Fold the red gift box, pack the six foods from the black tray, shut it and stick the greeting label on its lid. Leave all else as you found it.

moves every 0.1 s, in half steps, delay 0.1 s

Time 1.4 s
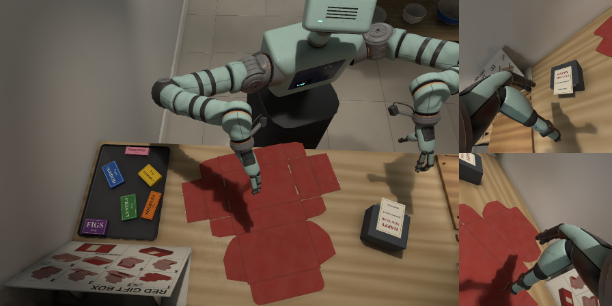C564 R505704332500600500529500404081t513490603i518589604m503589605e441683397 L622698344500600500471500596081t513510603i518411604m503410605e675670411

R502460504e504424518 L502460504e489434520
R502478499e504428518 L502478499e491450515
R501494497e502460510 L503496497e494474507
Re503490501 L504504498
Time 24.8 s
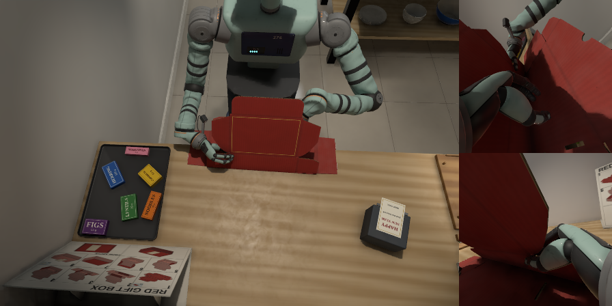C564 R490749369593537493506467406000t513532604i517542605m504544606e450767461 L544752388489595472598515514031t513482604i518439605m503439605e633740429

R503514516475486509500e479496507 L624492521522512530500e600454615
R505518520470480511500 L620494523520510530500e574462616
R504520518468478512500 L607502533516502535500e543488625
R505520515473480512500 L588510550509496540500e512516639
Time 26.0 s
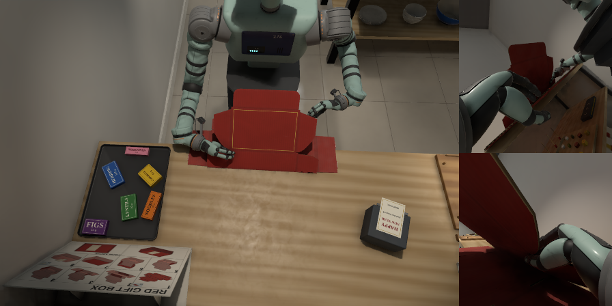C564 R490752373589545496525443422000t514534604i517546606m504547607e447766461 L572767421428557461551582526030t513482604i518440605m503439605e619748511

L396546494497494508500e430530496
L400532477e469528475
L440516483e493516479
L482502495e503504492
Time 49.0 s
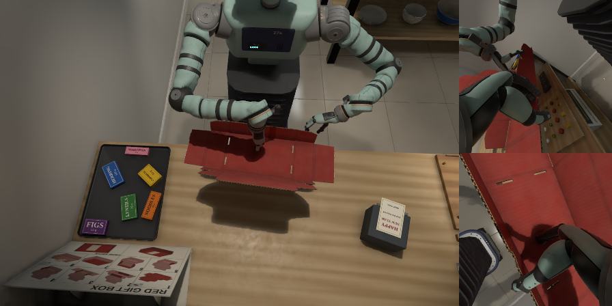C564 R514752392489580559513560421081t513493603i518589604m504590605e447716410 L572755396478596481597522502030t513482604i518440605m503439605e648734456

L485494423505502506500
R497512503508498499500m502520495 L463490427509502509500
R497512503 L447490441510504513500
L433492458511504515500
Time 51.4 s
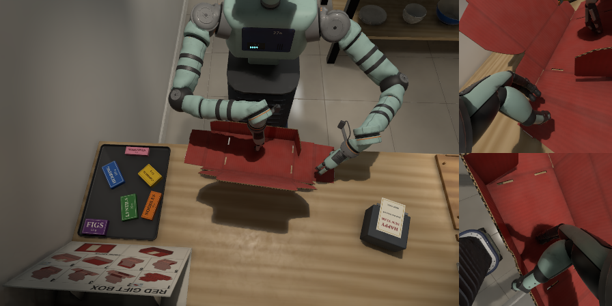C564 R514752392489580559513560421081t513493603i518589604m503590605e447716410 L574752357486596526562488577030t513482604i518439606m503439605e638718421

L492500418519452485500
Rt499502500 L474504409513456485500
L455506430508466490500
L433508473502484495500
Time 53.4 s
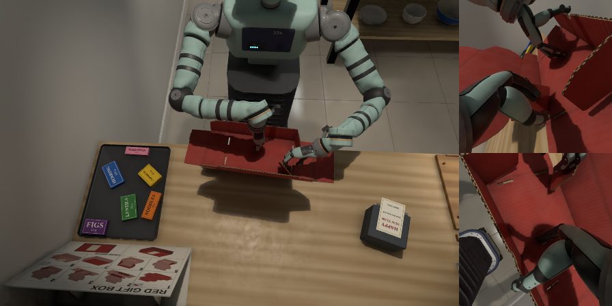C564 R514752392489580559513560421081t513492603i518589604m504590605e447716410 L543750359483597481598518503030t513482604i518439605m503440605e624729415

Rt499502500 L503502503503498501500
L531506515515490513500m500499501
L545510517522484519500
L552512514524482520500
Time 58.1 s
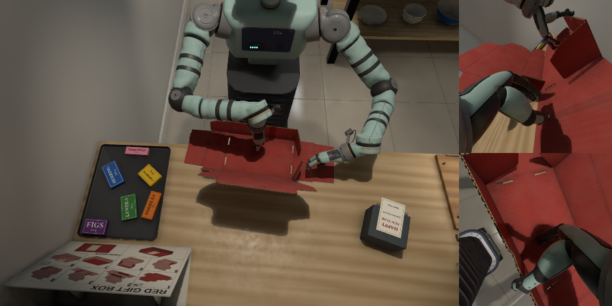C564 R514752392489580559513560421081t514493603i518589604m503590605e447716410 L567753358470595493592531524030t513482604i518439606m503439605e636730427

Rt498501500 L519492485516456477500
L519492483516456477500
Rm501519495 L517494484514456476500
L516494482514456476500
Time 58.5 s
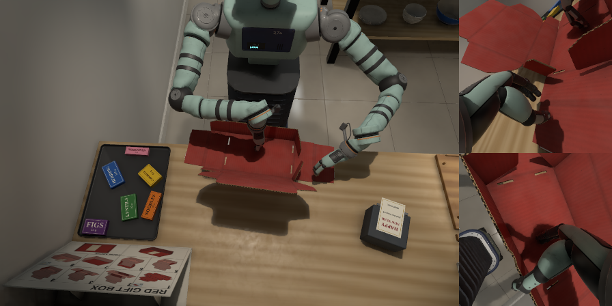C564 R514752392489580559513560421081t513493603i518589604m503590605e447716410 L572752355488599498582511556030t513482604i518439606m503439605e640721425

L515496480514458478500
L513514475513464481500
L507532473510472484500
L502534484506484493500
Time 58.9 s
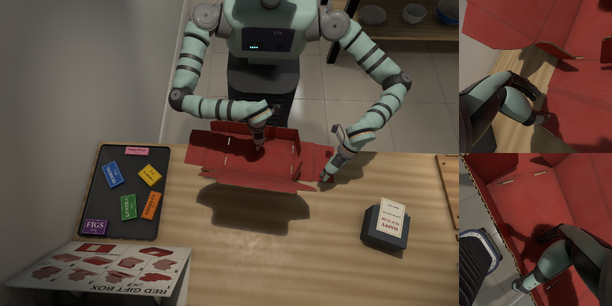C564 R514752392489580559513560421081t513493603i518589604m504590606e447716410 L576753351504600508561492579030t513482604i518439606m503439605e638715419

L500530500
R498512505507498501500m501519494 L503518516500498500500
R498512505507496501500 L505504526499496498500
R495512504506492499500 L507500525500494500500
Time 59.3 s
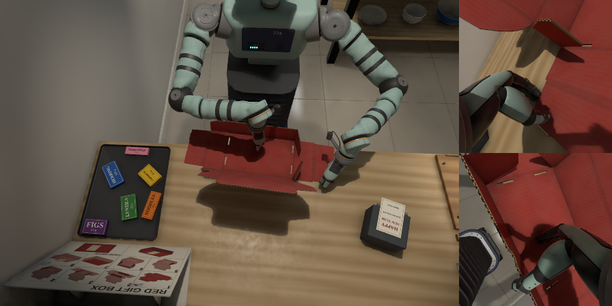C564 R514752392488580559513560421081t513493603i518589604m504590606e447715409 L577759350506599510554488583031t513482604i518438606m503439605e636717419

R495512504506492499500 L508502523502494499500i501505499
R495510502506492499500 L506502519502494499500i501507499m500501500
R495510502506494499500m501520494 L505498515502494499500m500502500
L500472504i501508499m500501500
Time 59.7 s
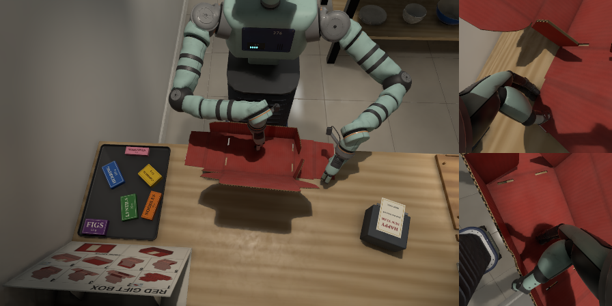C564 R514752392485580559518561422081t513493603i518589604m504589606e447716410 L579759354506599510550488586033t513482604i517435606m503439605e640716422

L498450495i500508499
L498462495i500508499
L497484499i500501500
Rm500520494 Li500497500
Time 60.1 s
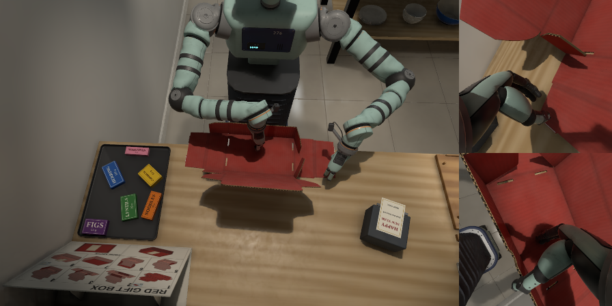C564 R514752392485579559518561423081t513493603i518589604m504589605e447716410 L579752354506599511548488587028t513482604i518443605m503440605e640712421

hold
hold
hold
hold
Rt499501500m500520493
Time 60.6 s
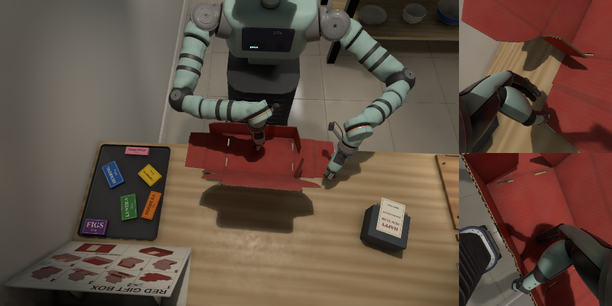C564 R514752392485579559518561423081t513493603i518589604m504589605e447716410 L579752354506599511549488587030t513482605i518440605m503440605e640712421

hold
hold
R496510502504498500500
hold
hold
hold
Rm499521495
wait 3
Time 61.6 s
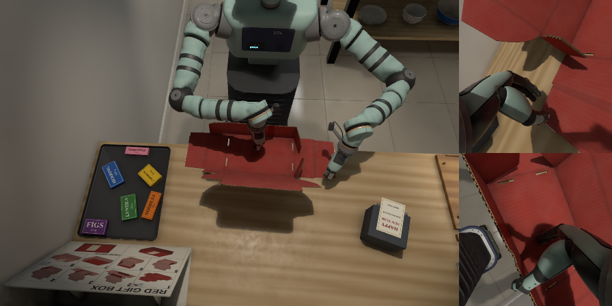C564 R514752392484579559519561423081t513493603i518589604m503589605e447716410 L579752354506599511549488587030t513482605i518440605m503440605e640712421

hold
hold
hold
Rm500521493
hold
hold
Rm500522493
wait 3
L509498525491518513500t500503500i500497500m500497500
L518500549483536525500t500509500i500491500m500491500e552520577
L524500557478540530500t500514500i500486500m500486500
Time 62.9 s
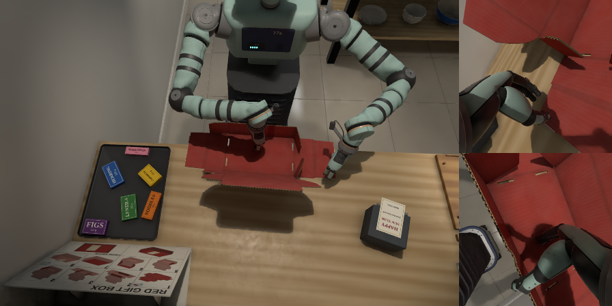C564 R514752392485579559519561423081t514493603i518589604m504589605e447716410 L579752356503600508554492584031t513483605i518439605m503439605e643712424

Rt498502501m499522493 L523502556478540530500t500515500i500485500m500485500
L519502553478542530500
L516502550478542530500e518536573
Rt498502500m500522493 L515502548478540530500e504554566
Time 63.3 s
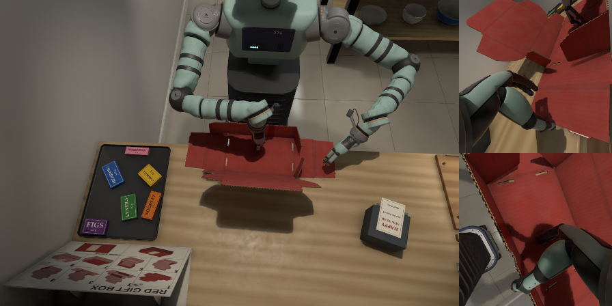C564 R514752393484580559519561423081t513492603i518589604m503590605e447716410 L584752370478597492578523559064t513499605i518422605m503422605e653719447

L515502548480540529500e491562559
L517506547481540531500e484562547
L524512544480538533500
L554530542481522537500
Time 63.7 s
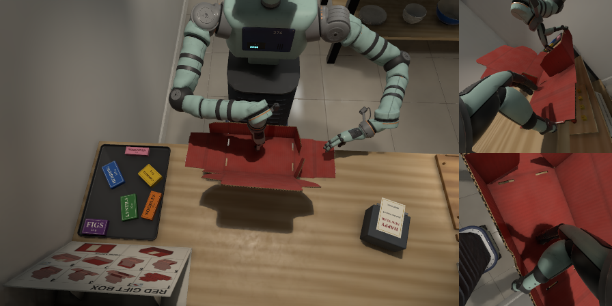C564 R514752393484580559519561423081t513493603i518589604m503590605e447716410 L587753380453587487583549528066t513500605i518422605m503421605e650732459

L581552538486508541500e463568558
L569582526490502542500e435588531
L534602511492500536500e414594499
L475586503494500527500e415578488
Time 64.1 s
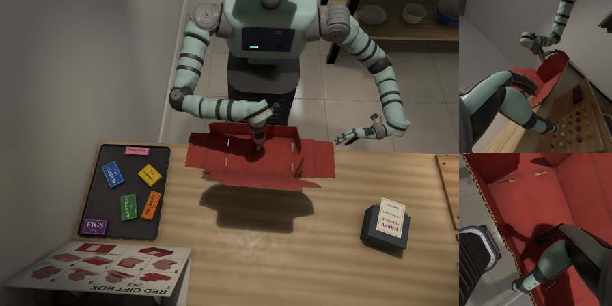C564 R514752393484580559519561423081t513493603i518589604m503590605e447716410 L600763387431570482568572517066t513500605i518422605m503421605e642744467

L434550499498502514500e436550494
L445486499501504497500
L471426498504506485500
Rm500522493 L477404493504510485500
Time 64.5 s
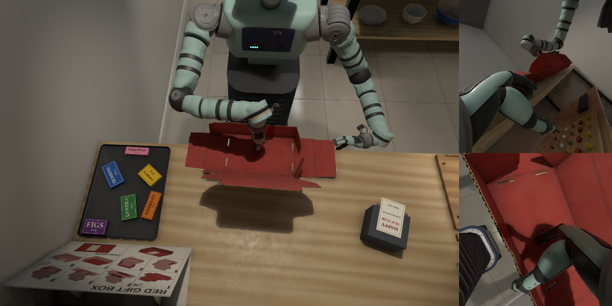C564 R514752392484579559519561423081t513493603i518589604m503590605e447716410 L592773387423561481559579514066t513500605i518422605m503422605e630756466

L472404486501510488500
L464408479500510491500
L456412476502512495500
L447422471501512497500m500499500
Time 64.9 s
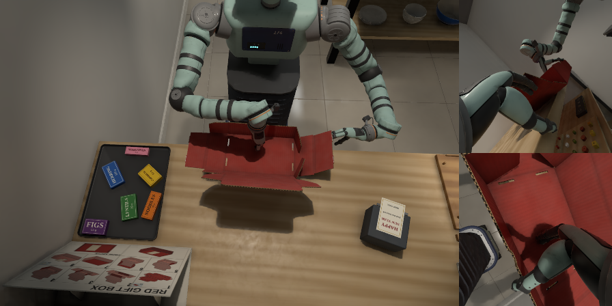C564 R514752393484580559519561423081t513493603i518589604m503590605e447716410 L586753384429569488568572511066t513500605i518422605m503422605e637748460

L437432467500512500500
L426446463500512504500m500498500
L420460459500512509500
L419476462500510509500
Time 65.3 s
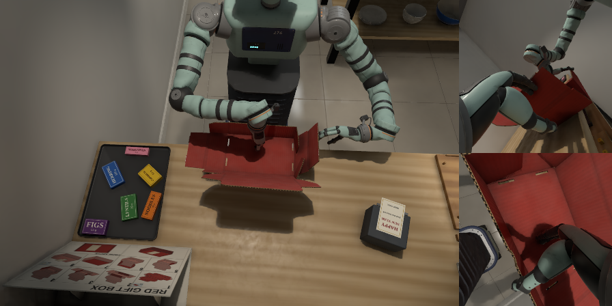C564 R514752392484580559519561423081t513493603i518589604m503590605e447716410 L572738377428569496569572505066t513500605i518423605m503421605e636744445

Rt499501500 L422488467499508507500m500501500
Rm501522493 L425500475500508504500i499498500m500501500
L430510481499508498500
L445520490499506487500
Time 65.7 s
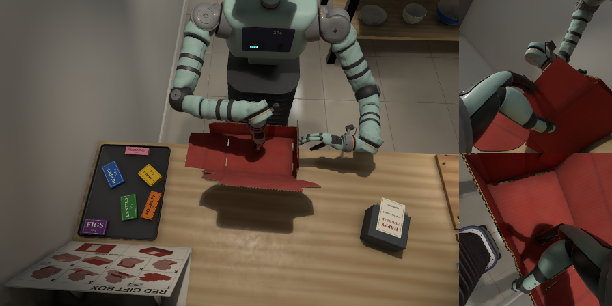C564 R514752392484580559519561423081t513493603i518589604m503590605e447716410 L555735370424565502565576499066t513500605i518422605m503421605e625745431

L460530498497504475500
L474534501497504464500
L486534498497506455500
L494532496496506451500i501501500
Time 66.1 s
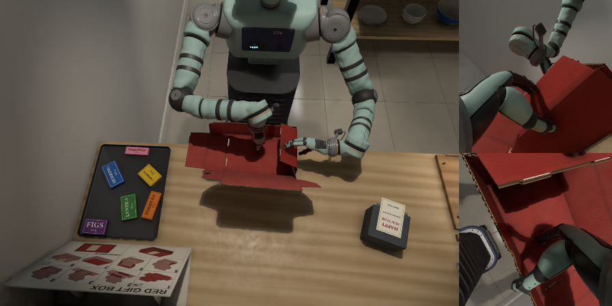C564 R514752392484580559519561423081t513493603i518589604m504590605e447716410 L546741369436577504577564495068t513500605i517421605m503419605e622742425

Rm500521493 L501528497497504453500m500505501
L504520498498502470500m500508501
L505514498499500487500i500506501m500512501
L512508497i500508502m500514501
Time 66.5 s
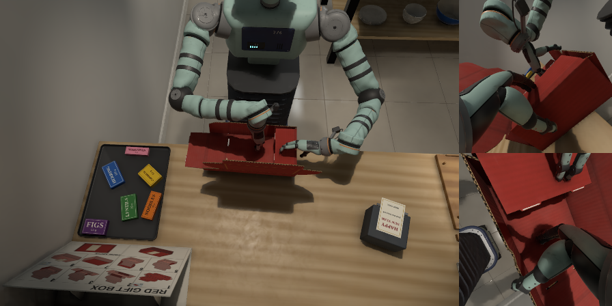C564 R513752393484580558519560423081t514493603i518589604m504590605e447716410 L546746369461592504592539491073t513500605i518416604m503413604e624734419

Rm499521494 L523504496i500509502m500516501
L529506496i500510502m500517501
L531508495i500510502m500518501
Rm498520494 L531510497i500511501m500519500
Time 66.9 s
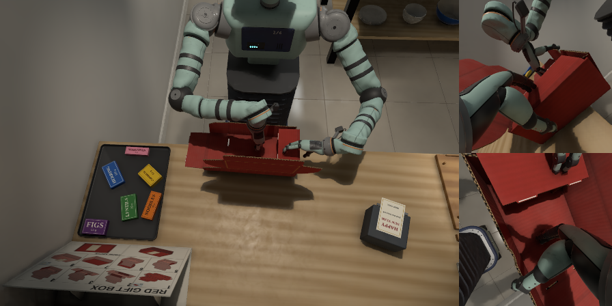C564 R513752393484580558519560423081t513493603i518589604m504590605e447716410 L550746368461592503592539491072t513500605i518417605m503414605e626733420

L529512496i500511501m500520500
Rt500498501 L520514495i500511501m501521500
Rt500496501 L510514498m501521499
L502506499501500497500m501521499
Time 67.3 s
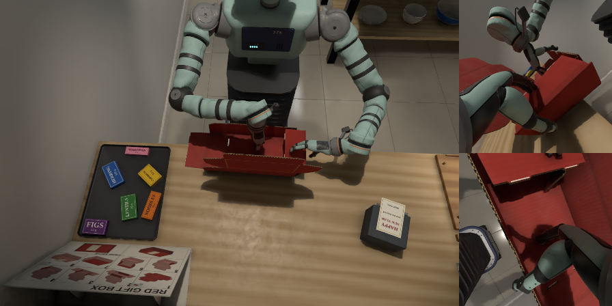C564 R513752393484580558519560423081t512493603i518589604m504590605e447716410 L555745368461592503591540491069t513500605i518420605m503417605e628733421

L496500500503500501500i500510501m500522499
L489498500501500502500
Rm498520493 L483496501501500502500i500504500
L477500502i501500500m500510499
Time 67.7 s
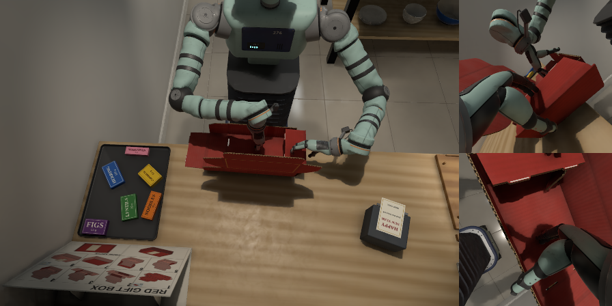C564 R514752392484580558520561423081t512489603i518589604m504590605e447716410 L553744368458591504590542491059t513500605i518428606m504428605e627733421

L477506502i500495500m500505500
Rt501500500 L481514502499500494500i500493499m500499501
L487520501499500487500i500494499m500496502
L491528500500500480500m500493503
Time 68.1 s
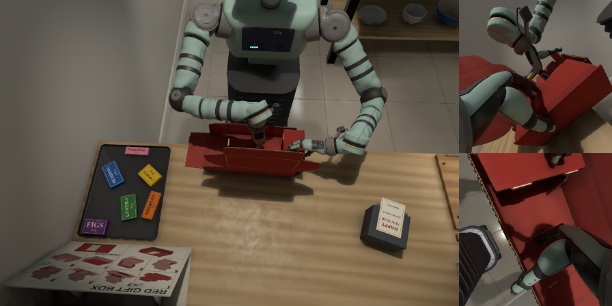C564 R514752393484579559519561423081t513490603i518589604m503590605e447716410 L549744369460591503591540491058t513500605i518425606m504435602e625733420

Rm499520494 L493534499500500476500i500498500m500493503
L493532499501500482500m500494504
Rm499519495 L496528500m500495505
Lm500494506
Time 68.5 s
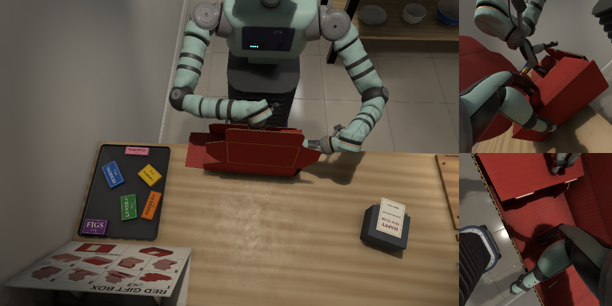C564 R514752393484580559519561423081t513489603i518589604m503591604e447716410 L549746369468595502594532490063t513500605i518422605m504427601e625731418

Rm500519495 Lm500494506
Lm500494506
R495510498500500500500m501519495 L496522500502500495500m500493506
R496508495494500501500 L497516499504500498500
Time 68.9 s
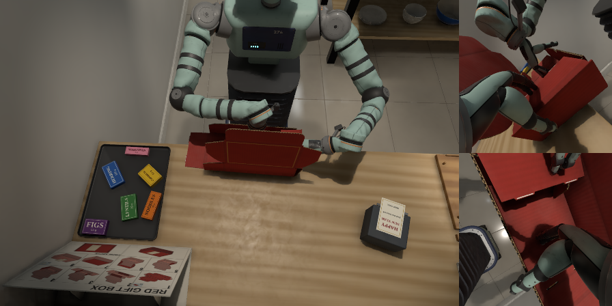C564 R514752393484580558519561423081t513490603i518589604m502590605e447716410 L549746369467594502594533491066t513500605i518421605m504422604e625732418

R496506491492500501500 L497512499
R495506489495500502500
R496506491 Li499503500m499505501
R497506493m499518494 Lm499507501
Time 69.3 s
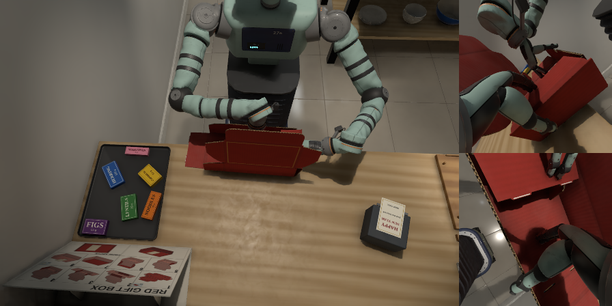C564 R514752391483583553519555419081t513489603i518589604m504591606e447716410 L549747369466594503593534491071t513500605i518420605m504413607e626732419

R496508491m499517494e503514503 Lm500508501
R494508492t499502501m498517494 Li500503501m500510500
Rm498516494 Li500503501m500511499
R496506495t498504501 Lm501512499
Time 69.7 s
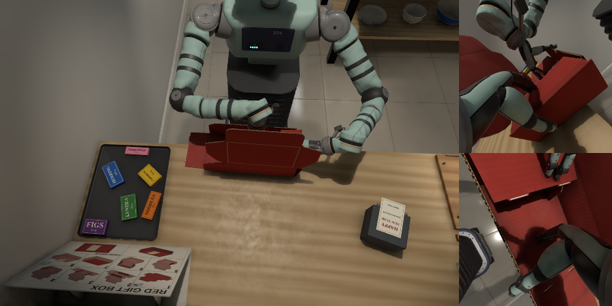C564 R513752390483584552519555419081t514487602i518589604m505591606e447717410 L549746369466594503594534491070t513500605i517420605m503414607e626733419

Rt498506502m497515495 Li500504501m501514498
Rm497514495 Lm501514498
Rt499509503i500497501m498503499 Lm501514498
R498504496t499503501i500492501m499491500 Lm500514499
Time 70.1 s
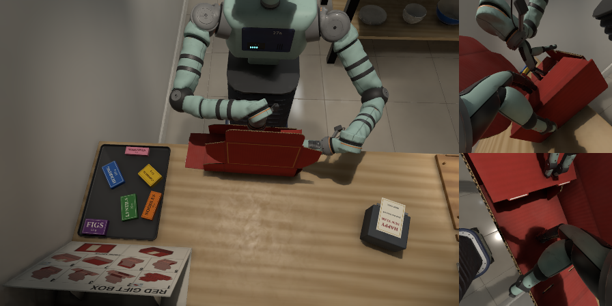C564 R513752390483583553519555419081t513487602i518588605m504593604e447717410 L549746369466594503594534491067t513500605i517421605m504419604e626732419

R496498495i500488501m499485501
R490466498502502499500i500489500 Lm500513500
R479434498499504494500i500490499m500487500 Lm500514500
R460438494496510482500t500502501i500490500m500488500e447482515
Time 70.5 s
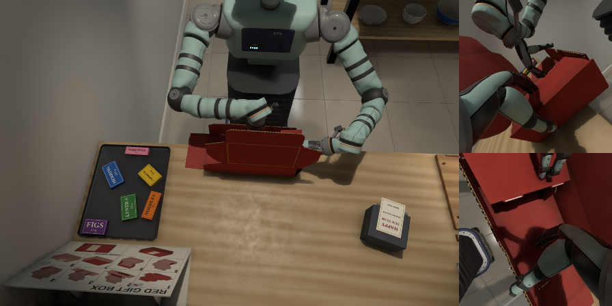C564 R512747389485583553518555419076t513488603i518575606m503579605e446714409 L549746368466594503593534491067t513500605i518421605m504419604e626732419

R442456489494516472500i500488500m500488500e429522538
R432468485492518467500i500488500m500488500 Lm499515500
R431474483491520465500i500495500m500489500 Li500503500
R434484484493520464500i500496500m500495500 Lm499515500
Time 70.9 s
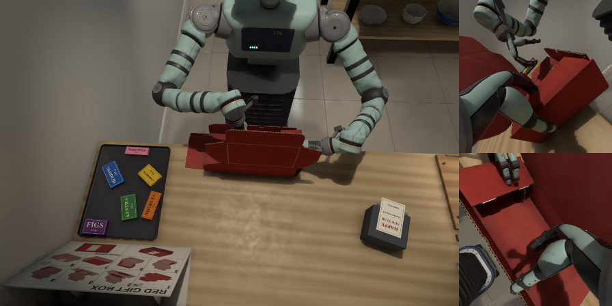C564 R498737386514587547520545413059t513490603i518561605m504562605e428717419 L549746369466594503593534491066t513500605i518422606m504420604e626732419

R438494484493520466500t500505502i500499500m500501500e453558565
R438500484492520467500t500511502i500495499m500500499e465564568 Lm500515500
R438502484491518465500t500505501i500499500m500497500e472562570 Li500501500
R439504486491520465500t500507500m500497500e481560570
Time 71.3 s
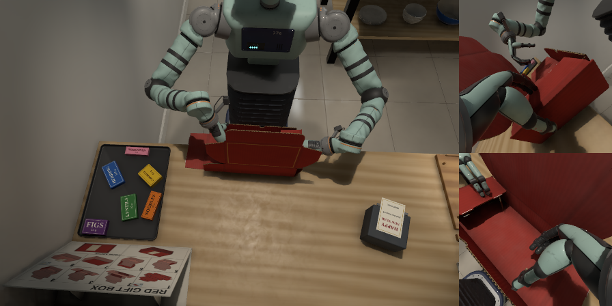C564 R485736382543582538517534407049t513498605i518558605m504561605e419730434 L549746369466594503593534491066t513500605i518423605m504420605e626732419

R439506486492520467500t500509499e491558568 Lm499516500
R439506486492520467500t500510499 Li500500501
R442506484492520467500t500510500
R448506482491520465500t500511500
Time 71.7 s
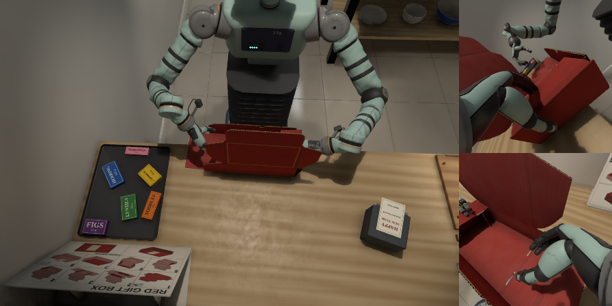C564 R474737378566571526511525404040t513506604i518559605m504559605e417739445 L549746369466594503593534491066t513500605i518423606m503421605e626732419

R456504476491520465500t500506500i500499500 Lm500516500
R473504464492520467500t500506499i500496499m500498499e541544514 Li501499500
R488504453492520467500t500502500i500500499m500499500
R499504448490520467500t500505500i500501500 Lm500516500
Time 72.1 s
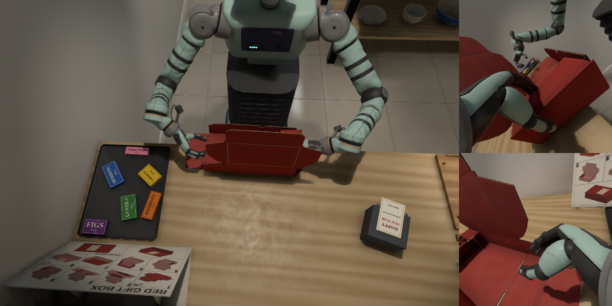C564 R466738371585551510502516401030t513515604i518557605m504558605e423749453 L549746369466594503593534491066t513500605i518423606m504421605e626732419

R508508448491518469500t500502500i500501500m500501500 Li500499499
R531520451490512478500t500507499i500496500m500499500
R549530458490504492500t500501500i500501500m500500501
R538522476493502499500t500505499i500498500m500498500 Li500499500
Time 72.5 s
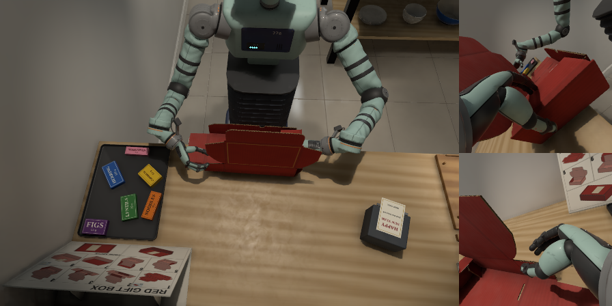C564 R469741360594534498494509401025t513520604i518556605m504558605e435756451 L549746369466594503593534491066t513500605i518422605m504421605e626732419

R516506493t499500500i500503500m500501500
hold
Lm499517500
hold
hold
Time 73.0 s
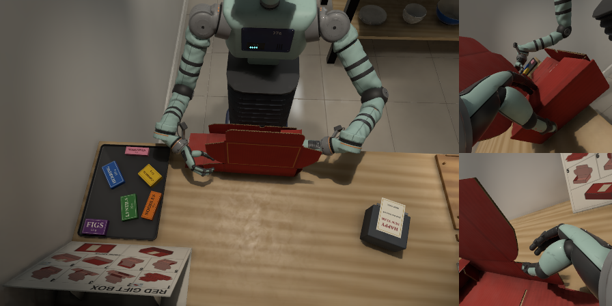C564 R473743358594534496494507400026t513520604i518559605m503559605e439757449 L549746369466594503593534491067t513500605i518421605m504421605e626732419

R501500497
R503500497
hold
Lm499517500
hold
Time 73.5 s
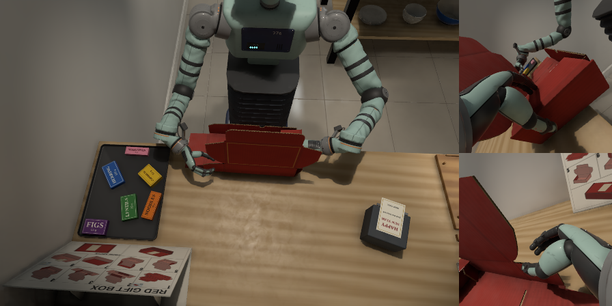C564 R473743358594534496494507400026t513520604i518559605m503559605e440757449 L549746369466594503593535491067t513500605i518421605m503421605e626732419

hold
R531502501t500504500i500497500m500495500e523508496 Li500501500m499518500
R558506502e537514499
R563506503501500502500i500496500m500495500e535512500 Lm500517500
R554504502t500503500i500497500m500495500e529508500
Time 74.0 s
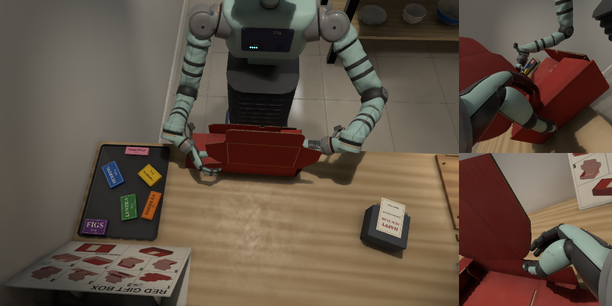C564 R481744358594534496494507400019t513523604i518556605m504555605e444759449 L549746369466594503593535490066t513500605i518421605m503421605e626732419

R533502500i500497500m500495500e520506500
R513500501t500503501i500497501m500495500
R504500500i500496501m500495500
Rt500504500i500495500m500495500
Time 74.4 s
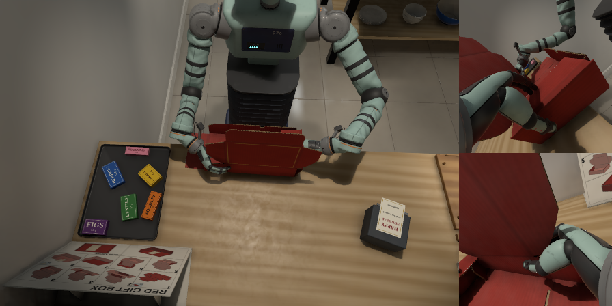C564 R487744358594535496494507400012t513526605i518553606m504549605e448760449 L549746369465594503593535491066t513500605i518421605m504421605e626732419

Rt500505500i500493500m500495500
Rt500506500i500493500
R502500499t500505500i500494500m500500499 L500510500502498504500
R503504501t500505500i500495499 L496506500504498514500m499518499
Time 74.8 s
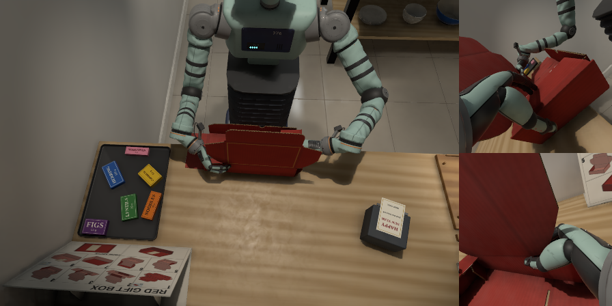C564 R487745358594535497494507400001t513531605i518545606m503546606e448760449 L548746369463593503592537491066t513500605i518422605m504422606e626733420

R502504499504500498500t500503499m500497499 L494502501504498518500
R500502496508500499500t500508497i499494498m500495499 L494500501502498519500m499512499
R500500496508502499500t501513494i499491496m500493498 L492500501502500519500m500508499
R499498498506502499500t501514494i499490495 L492500501503500516500m500503500
